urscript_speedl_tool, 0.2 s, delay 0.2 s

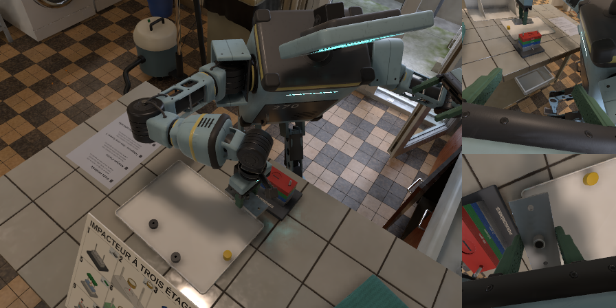R 97 830 511, 0 100 -1, -70 0 -71, 50. L 608 664 744, -87 45 -19, -20 3 98, 110. Base. Camera 950, 5 78 62, 100 -6 0

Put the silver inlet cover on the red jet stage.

speedl(in_tool([0.015, -0.028, -0.037, 0.00, 0.00, -0.08]), a=5) # right
rq_move(167) # right
speedl(in_tool([0.000, 0.000, 0.000, 0.00, 0.00, 0.00]), a=5) # left
rq_move(0) # left
set_base([0.000, 0.000, 0.00])
